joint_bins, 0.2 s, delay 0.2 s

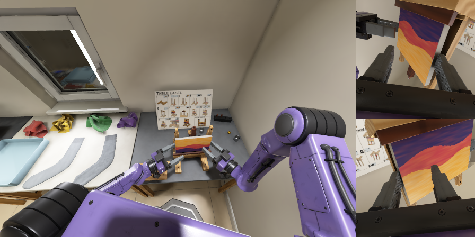R joints 110 -3 1 121 -86 112 -41, 446 -71 207, 61 79 -9, -78 62 7, 52. L joints 147 138 -20 131 -30 -7 -122, 379 84 209, 71 -70 -6, 69 71 -9, 71. Torso joints 816. Base. Camera 126 18 788, 63 15 -77, 23 -97 0

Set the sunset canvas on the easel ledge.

127 127 128 128 129 127 129 136 127 129 128 127 128 128 128 189 128 128 128 128
